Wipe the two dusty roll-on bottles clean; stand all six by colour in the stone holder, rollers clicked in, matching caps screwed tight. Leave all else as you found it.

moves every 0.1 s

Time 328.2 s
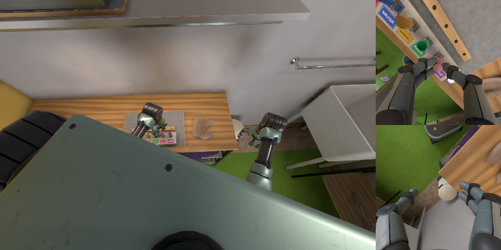C564 R584675310500600500424500565080t500451646i512548646m488548646e555626236 L457687329498600498562503579009t500515645i512489647m488488646e426626257 E522564

L501508500500524499500t500480490i500518492m500516493
L501504499500545499500t500485493i500513494m500511495
L500502499500556499500
L500502499500558499500t500482491i500516492m500513494
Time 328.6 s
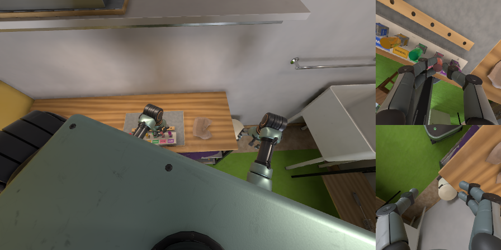C564 R584675310500600500424500565080t500451646i512548646m488548646e555626236 L457689329498600499593502536008t500514645i512490647m488489646e426626257 E522564

L500502499500559499500t500480490i500518491m500515493
L500502498500558499500i500517492
L500502498500559499500
L500502498500559499500
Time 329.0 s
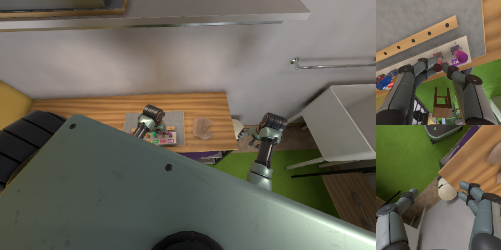C564 R584675310500600500424500565080t500451646i512548646m488548646e555626236 L457690329499600500588501453008t500514645i512490647m488489646e426626256 E522564

L500502499500559499500
L499502499500557500500
L499502499500558500500
L499502499499558500500
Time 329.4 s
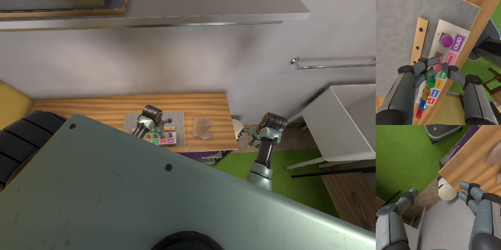C564 R584675310500600500424500565080t500451646i512548646m488548646e555626236 L457690328500600500522500403008t500514645i512490647m488489646e425625256 E522564

L499502499500559500500
L499502500500557500500
L499502500500557500500
L499502500500559501500
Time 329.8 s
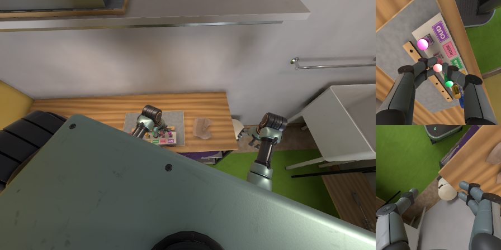C564 R584675310500600500424500565080t500451646i512548646m488548646e555626236 L457690328500600500450500413008t500514645i512490647m488489646e424625256 E522564

L499502500500558501500
L500502500500558500500
L500502500500558500500
L499502500500557500500
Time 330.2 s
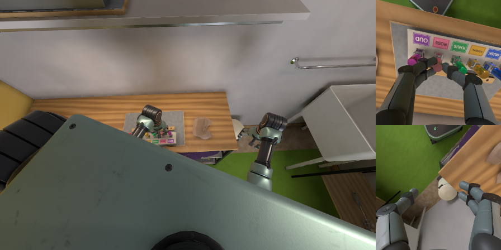C564 R584675310500600500424500565080t500451646i512548646m488548646e555626236 L457690329500600500400500491008t500514645i512490647m488489646e424625256 E522564

L500502500500559500500
L500502500500557501500
L500502500500558501500
L500502500500558500500
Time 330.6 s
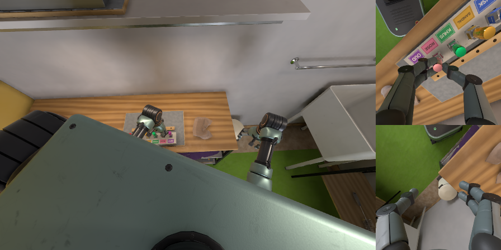C564 R584675310500600500424500565080t500451646i512548646m488548646e555626236 L457690329500600500428500569008t500514645i512490647m488489646e425625256 E522564

L500502500500559500500
L500502500500559500500
L501502500500558500500
L501502500500540500500
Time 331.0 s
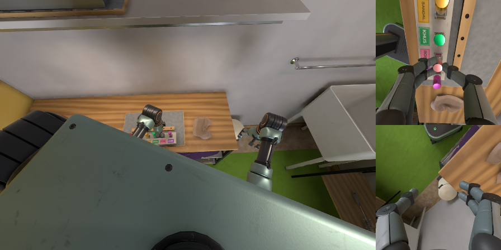C564 R584675310500600500424500565080t500451646i512548646m488548646e555626236 L457690329500600500494500600008t500514645i512490647m488489646e425626257 E522564

L500502500500519500500
hold
hold
Lt500482492m500513495
Lt500492497i500508497m500506498
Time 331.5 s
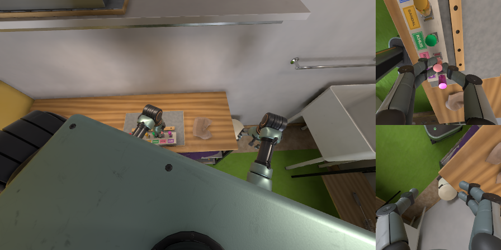C564 R584675310500600500424500565080t500451646i512548646m488548646e555626236 L457690329500600499522501598008t500514645i512490647m488489646e425626257 E522564

L500502499501498500500t500501500i500499500m500499500
L500502499501494500500t500502500i500498500m500498500
L500502500500475500500t500502500i500497500m500497500
L499502500500453500500t500503500i500496500m500497500
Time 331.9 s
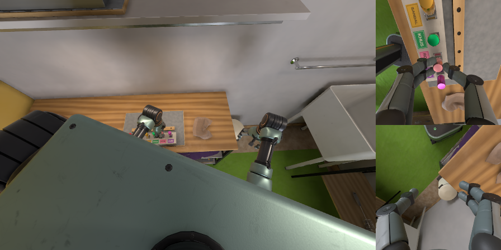C564 R584675310500600500424500565080t500451646i512548646m488548646e555626236 L457690329500600500507500600013t500517645i512488647m488487646e425626256 E522564

L499501500500442500500t500506500i500490500m500493500
L499500499500442500500t500506500i500490500m500493500
L500500499500442499500t500503500i500494500
L500500499500442500500
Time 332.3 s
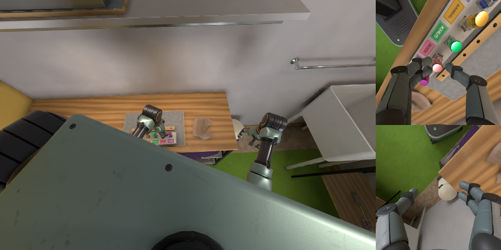C564 R584675310500600500424500565080t500451646i512548646m488548646e555626236 L457690329500600500430500571026t500523646i512479647m488480646e425625257 E522564

L499501499500442500500
L500501499500441500500
L500501499500442500500
L500500499500441500500
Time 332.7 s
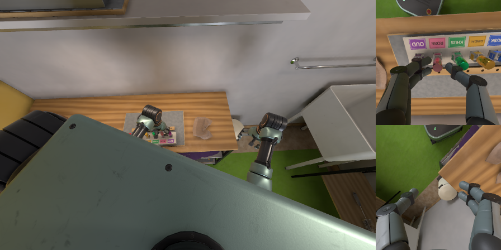C564 R584675310500600500424500565080t500451646i512548646m488548646e555626236 L457690329500600500400500494027t500522646i512479647m488479646e425625256 E522564

L500500499500441500500
L500500499500443500500
L500501499500442500500
L500501498500442500500
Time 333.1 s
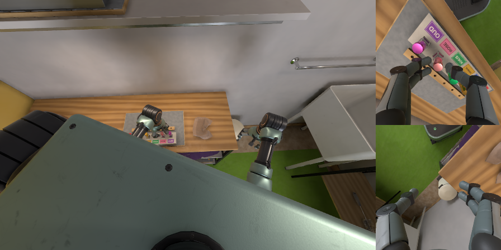C564 R584675310500600500424500565080t500451646i512548646m488548646e555626236 L457690329500600500439500421027t500522646i512479647m488479646e424625256 E522564

L501501498500441500500
L501500499500441500500
L501500500500441500500
L500500500500443500500
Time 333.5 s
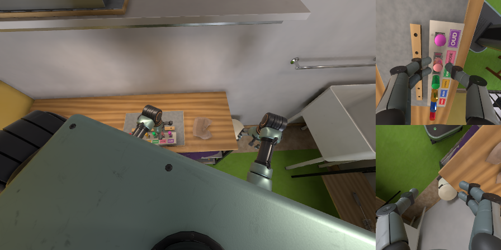C564 R584675310500600500424500565080t500451646i512548646m488548646e555626236 L457690328500600500520500402027t500522646i512479647m488479646e425625256 E522564

L500501500500442500500
L500501500500441500500
L500501500500441500500
L500500499500442500500
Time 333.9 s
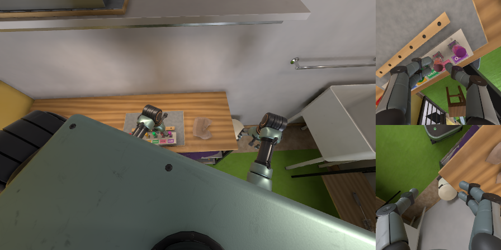C564 R584675310500600500424500565080t500451646i512548646m488548646e555626236 L457690329500600500587500451027t500522646i512479647m488479646e425625256 E522564

L500500500500442501500
L500501500500442501500
L500501500500441500500
L500501499500442500500
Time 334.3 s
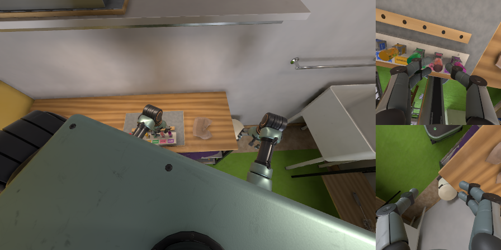C564 R584675310500600500424500565080t500451646i512548646m488548646e555626236 L457690329500600500594500533027t500522646i512479647m488479646e425626256 E522564

L500500499500443500500
L500500500501461500500
hold
L500501499500497500500
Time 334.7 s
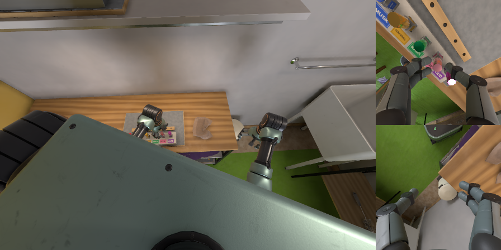C564 R584675310500600500424500565080t500451646i512548646m488548646e555626236 L457690329500600500562500578027t500522646i512479647m488479646e425625256 E522564

L500501499
hold
Lt500497500i500503500m500501501
Lt500495500i500506500m500504501
L500501499500501500500t500495500m500504500
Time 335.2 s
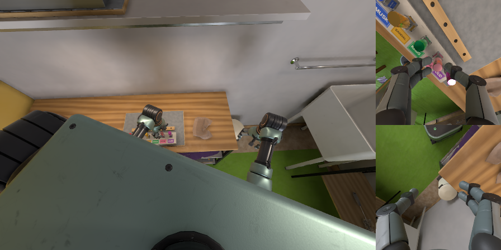C564 R584675310500600500424500565080t500451646i512548646m488548646e555626236 L457690329500600500562500579023t500520646i512481647m488479647e425626256 E522564

Lt500495500i500506500m500506500
L500501499500502500500t500495500i500506500m500506500
L500501499500520500500t500495500i500506500m500505500
L500501499500543500500t500497500i500506500m500506500
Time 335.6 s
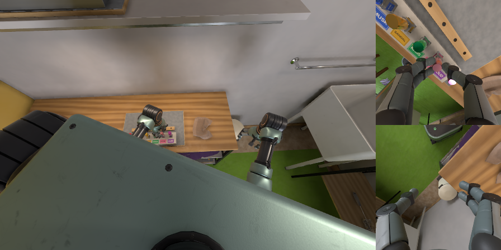C564 R584675310500600500424500565080t500451646i512548646m488548646e555626236 L457690329500600500571500571012t500515646i512487647m488485647e425626256 E522564

L500501499500556500500t500497499i500503499m500503499
L500501499500558500500t500489495i500508496m500508497
L500501499500558500500t500481490i500514493m500513494
L500501499500558500500t500478489i500516492m500515493
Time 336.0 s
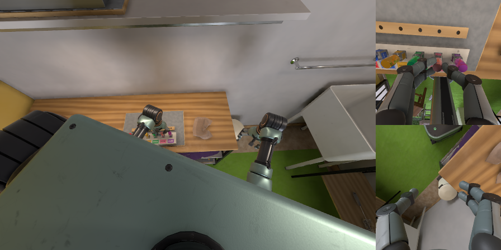C564 R584675310500600500424500565080t500451646i512548646m488548646e555626236 L457690329500600500600500496009t500514645i512489647m488487647e425626256 E522564

L500501499500559500500i500516493m500516493
L500500499500558500500
L499500499500557500500
L499501499500558500500
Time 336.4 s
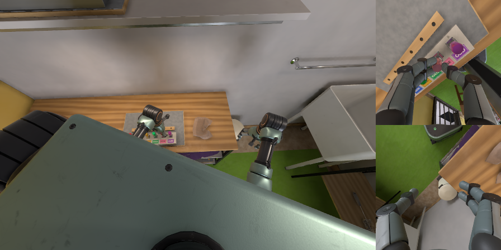C564 R584675310500600500424500565080t500451646i512548646m488548646e555626236 L457690328500600500570500428008t500513645i512489646m488488646e425626256 E522564

L499501499500558500500
L499501499500558500500
L500501499500557500500
L500501499500558500500
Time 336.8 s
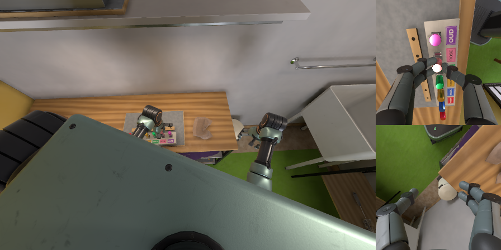C564 R584675310500600500424500565080t500451646i512548646m488548646e555626236 L457690328500600500482500402008t500513645i512489646m488488646e425625256 E522564

L499501499500558500500
L499501500500558500500
L499501500500558500500
L500501500500557500500
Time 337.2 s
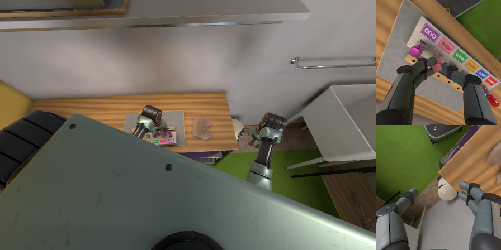C564 R584675310500600500424500565080t500451646i512548646m488548646e555626236 L457690328500600500414500449008t500513645i512489646m488488646e424625256 E522564

L500501500500559500500
L500501500500559500500
L500500500500559501500
L500500500500558501500
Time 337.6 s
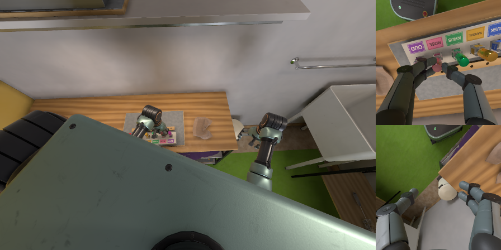C564 R584675310500600500424500565080t500451646i512548646m488548646e555626236 L457690329500600500405500532008t500513645i512489646m488488646e425625256 E522564

L500501500500558500500
L500501500500559500500
L500501500500558500500
L501501500500559500500
